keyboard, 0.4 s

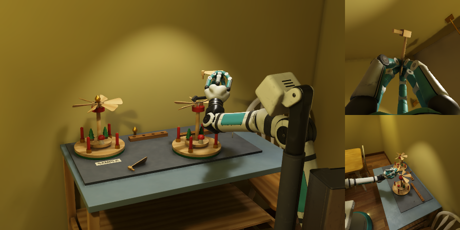R 208 387 1669, 14 -60 79, 50 -64 -58, 9, tips 0 -16 145, 8 -3 147, -1 4 148, -9 14 143, -10 -5 146. Base. Camera 772, 1 33 95, 100 -2 0

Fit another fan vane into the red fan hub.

> f35 z4
